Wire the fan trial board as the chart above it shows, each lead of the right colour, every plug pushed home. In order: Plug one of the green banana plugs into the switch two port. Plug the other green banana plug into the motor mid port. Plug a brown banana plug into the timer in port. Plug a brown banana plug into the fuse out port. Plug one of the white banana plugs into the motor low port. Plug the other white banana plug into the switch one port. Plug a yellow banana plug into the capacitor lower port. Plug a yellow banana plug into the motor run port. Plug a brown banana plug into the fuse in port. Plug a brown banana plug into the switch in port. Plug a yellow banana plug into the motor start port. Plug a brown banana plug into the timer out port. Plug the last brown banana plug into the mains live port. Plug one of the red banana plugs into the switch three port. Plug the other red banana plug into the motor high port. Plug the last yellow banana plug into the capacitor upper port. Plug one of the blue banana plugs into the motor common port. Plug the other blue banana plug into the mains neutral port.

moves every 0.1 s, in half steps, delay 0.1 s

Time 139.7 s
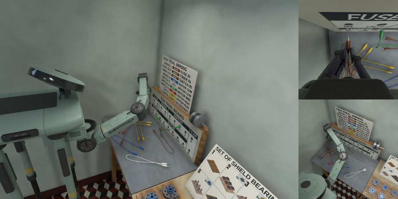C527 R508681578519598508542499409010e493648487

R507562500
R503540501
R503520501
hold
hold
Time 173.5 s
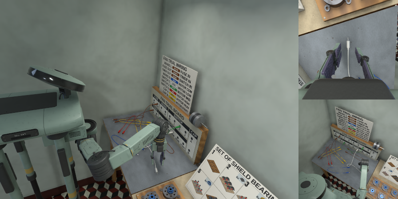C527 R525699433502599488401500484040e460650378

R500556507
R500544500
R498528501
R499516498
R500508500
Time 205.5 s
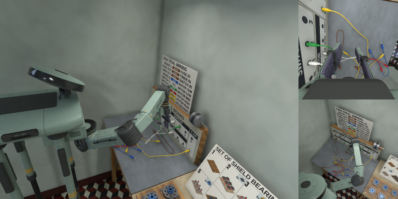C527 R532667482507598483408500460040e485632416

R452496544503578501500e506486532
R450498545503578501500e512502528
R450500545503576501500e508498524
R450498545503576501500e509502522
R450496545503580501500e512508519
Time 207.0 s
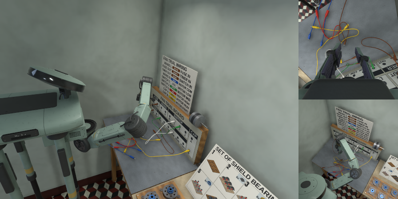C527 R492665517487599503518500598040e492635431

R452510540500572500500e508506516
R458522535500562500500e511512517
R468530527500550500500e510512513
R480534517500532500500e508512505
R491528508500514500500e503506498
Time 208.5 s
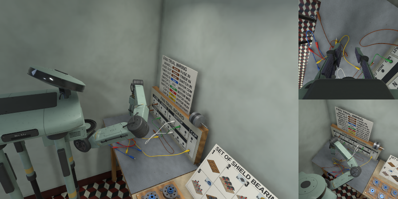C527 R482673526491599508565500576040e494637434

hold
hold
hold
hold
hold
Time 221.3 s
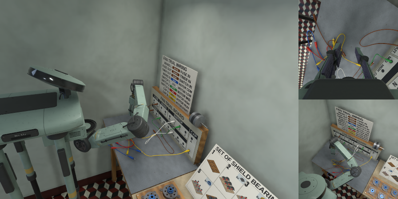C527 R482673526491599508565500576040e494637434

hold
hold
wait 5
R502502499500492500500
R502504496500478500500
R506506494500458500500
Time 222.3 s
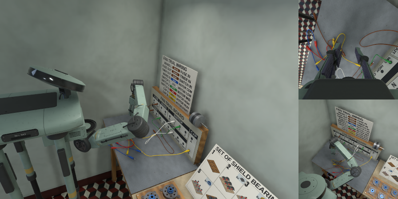C527 R482674525490599507559500581040e495639434

R510508489500442500500
R511512488500430500500
R510512486500424500500
R510512486500422500500e512524511
R510512486500418500500e504508507
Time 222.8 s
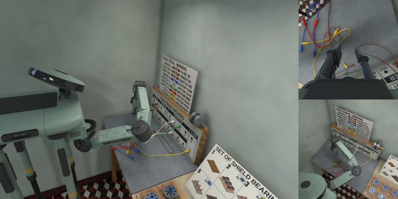C527 R484676523487599501507500600040e499646437

R510512486500418500500e498494504
R509512488500418500500e494486499
R510512486500420500500e496492498
R509512485500418500500e496492498
R509514485500418500500e498498497
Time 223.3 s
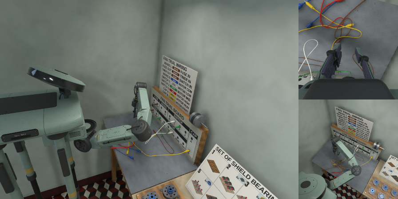C527 R487680519490599491431499572040e499646438

R510512486501418497500e497494495
R510512486500420500500e497496492
R509512485500422500500e496496490
R508512483500418500500e498500485
R509512485500420500500e496496482
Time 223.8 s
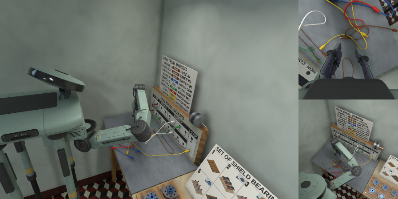C527 R490683515499599487400500506040e498645435

R508512486500420500500e496498482
R509512485500418500500e499510479
R509512485500418500500e496504474
R509512485500420500500e495506470
R509514485500420500500e491500466
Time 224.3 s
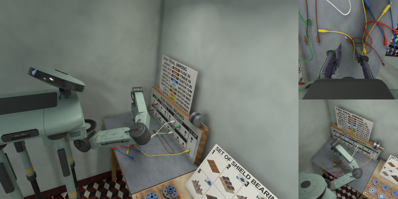C527 R492686510508599490423500436040e497646429

R509516485500424500500e495514470
R509518485500432500500e498518471
R507522489500446500500e494506471
R503524493500464500500e493500481
R502524496500480500500
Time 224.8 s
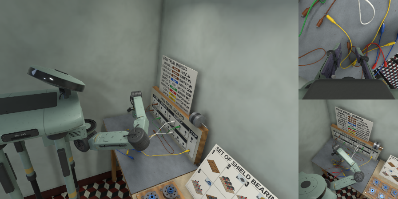C527 R494691507512599496465500406040e496648422

R502516499500490500500
hold
hold
hold
hold
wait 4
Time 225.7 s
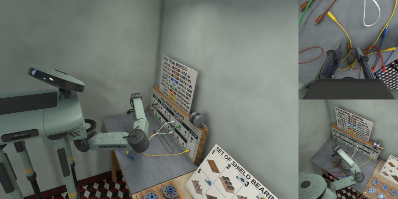C527 R494694507512599496471500404040e496650421

hold
hold
hold
hold
hold
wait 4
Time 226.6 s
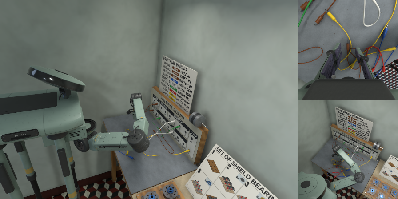C527 R494694507512599496471500404040e496650421

hold
hold
hold
hold
hold
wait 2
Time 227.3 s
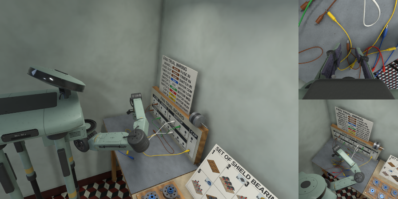C527 R494694507512599496471500404040e496650421

hold
hold
hold
hold
hold
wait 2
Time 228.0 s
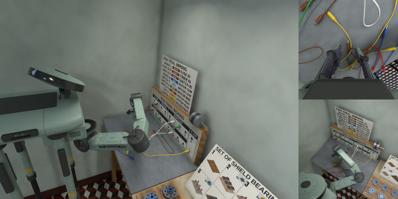C527 R494694507512599496471500404040e496650421

hold
hold
hold
hold
hold
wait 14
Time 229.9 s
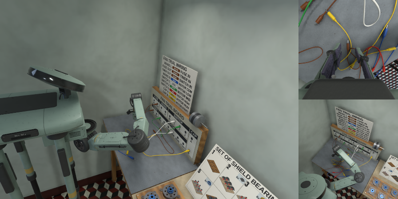C527 R494694507512599496471500404040e496650421

hold
hold
hold
hold
hold
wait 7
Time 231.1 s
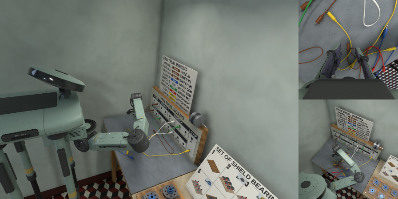C527 R494694507512599496471500404040e496650421

hold
hold
hold
hold
hold
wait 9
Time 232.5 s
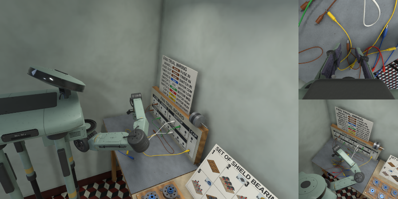C527 R494694507512599496471500404040e496650421

hold
hold
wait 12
R502484499
R508468502500494500500
R530450507500476500500
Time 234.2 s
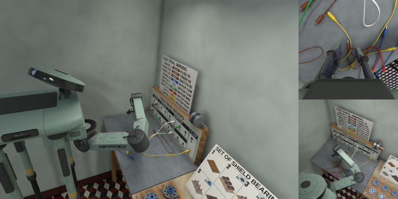C527 R494691507512599497472500404040e496648421

R555440513500456500500e502494515
R577436518500438500500e497480514
R589438522500428500500e501484521
R594440522500424500500
R591456521499426498500
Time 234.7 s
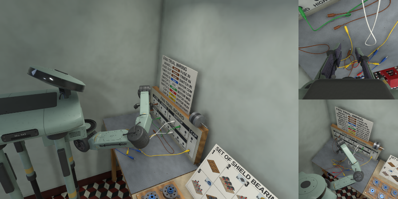C527 R512675511511599503522500402040e497646427

R566516515501446497500e505506511
R539576509501468497500e503520486
R515596502
R506586501499496498500
R501562502
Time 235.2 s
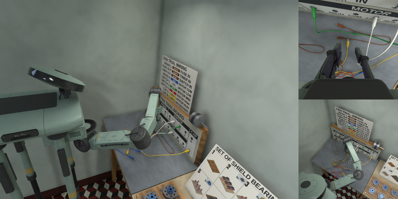C527 R525684514510599506553500415040e498651427

R500540500
R499520498
hold
R500500500
hold
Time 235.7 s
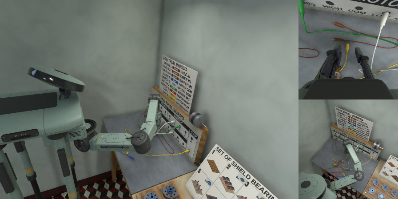C527 R525694514511599506554499416040e499656425

hold
hold
hold
hold
hold
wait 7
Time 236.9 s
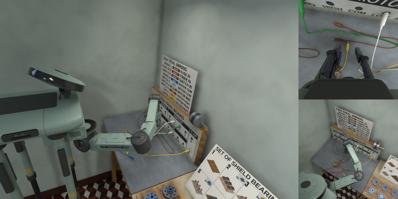C527 R525694514511599506554499416040e499656425

hold
hold
hold
hold
hold
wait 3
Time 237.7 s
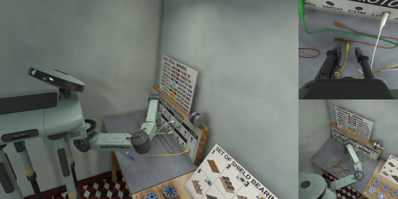C527 R525694514511599506554499416040e499656425

hold
hold
hold
hold
hold
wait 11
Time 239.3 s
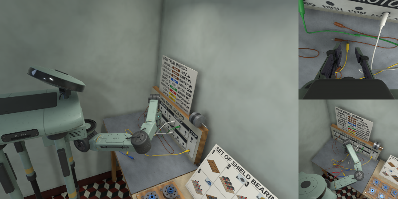C527 R525694514511599506554499416040e499656425

hold
hold
hold
hold
hold
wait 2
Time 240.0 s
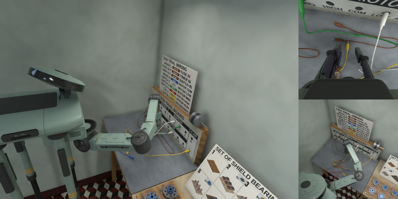C527 R525694514511599506554499416040e499656425

hold
hold
hold
hold
hold
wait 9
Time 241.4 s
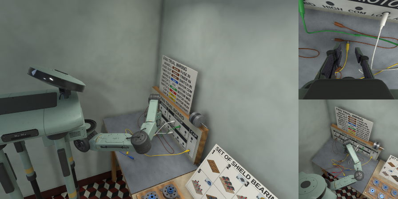C527 R525694514511599506554499416040e499656425

hold
hold
hold
hold
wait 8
R491508496501504502493
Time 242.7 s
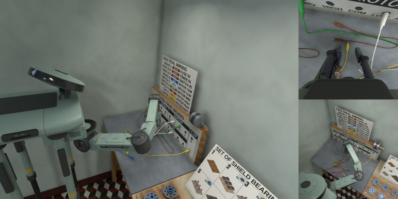C527 R525694514511599506554499416040e499656425

R480518491503508501500
R475532490502512499500
R476546491500512500500
R485556495
R495556496
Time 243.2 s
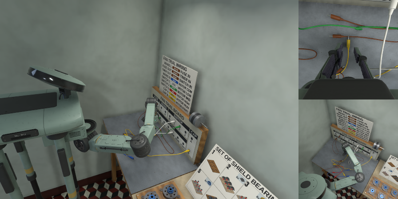C527 R520704512511599506547500411033e499660421

R499544498
R500530500
R500516500
R500508500
hold
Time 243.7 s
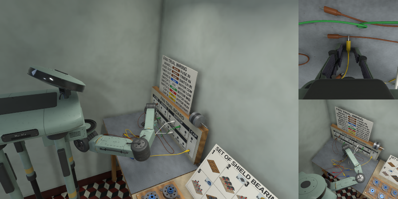C527 R520711512511599506547500412033e499663420

hold
R500502500500500500467
hold
hold
hold
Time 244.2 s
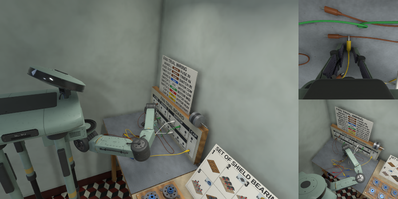C527 R519711512510599506547501412023e499664420

hold
hold
hold
hold
hold
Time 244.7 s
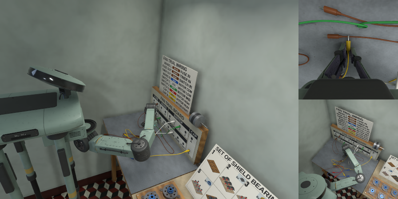C527 R520711512511599506547500412011e499664420

hold
R500498500
R500486500
R501468497
R500440496
R499416491
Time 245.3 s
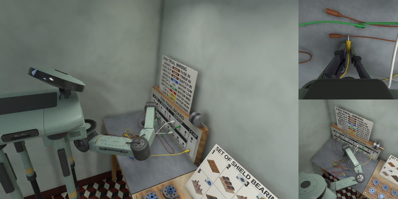C527 R520706512511599506547500412011e499662420

R496398486
R496390482
R495390480
R495396480
R496408482
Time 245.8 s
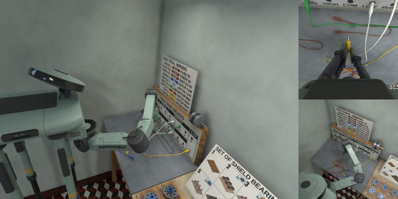C527 R519679507511599506547501412011e496650420

R497424483
R497446488
R497464492
R500484496
hold
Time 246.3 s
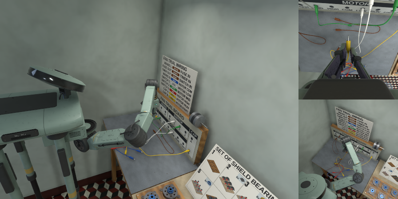C527 R518663504511599506547500412011e492641421

hold
hold
hold
hold
hold
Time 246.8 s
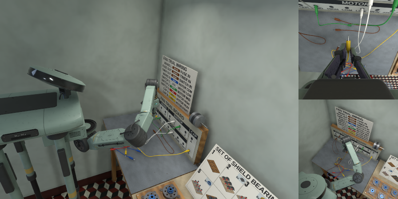C527 R518663504511599506547500412011e492641421

hold
hold
hold
hold
hold
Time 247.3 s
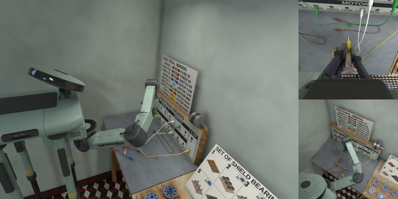C527 R518663504511599506547500412011e492641421

hold
hold
hold
hold
hold
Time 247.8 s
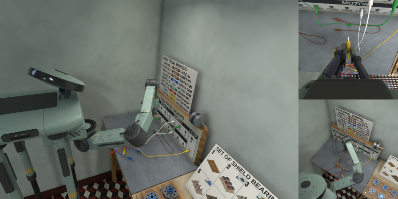C527 R518663504511599506547500412011e492641421

hold
hold
hold
hold
hold
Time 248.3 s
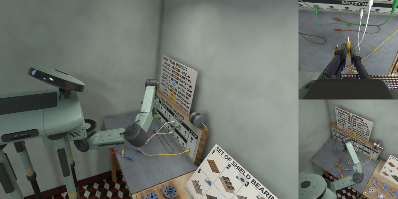C527 R518663504511599506547500412011e492641421

hold
hold
hold
hold
hold
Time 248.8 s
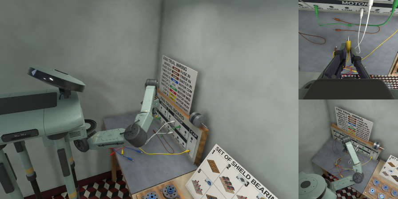C527 R518663504511599506547500412011e492641421

hold
hold
hold
hold
hold
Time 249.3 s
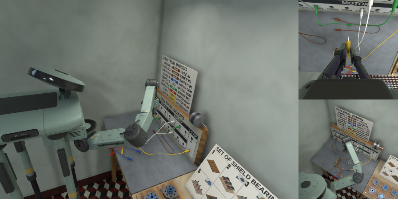C527 R518663504511599506547500412011e492641421

hold
hold
hold
hold
hold
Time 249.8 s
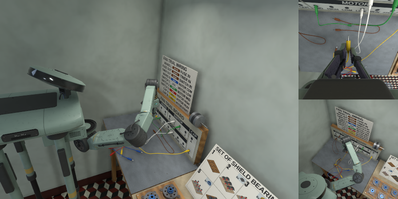C527 R518663504511599506547500412011e492641421

hold
hold
hold
hold
hold
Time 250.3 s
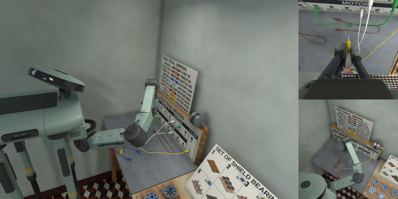C527 R518663504511599506547500412011e492641421

hold
hold
hold
hold
hold
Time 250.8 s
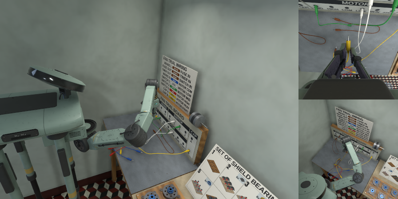C527 R518663504511599506547500412011e492641421

hold
hold
hold
R502502487500504500500
R505502471500508500500
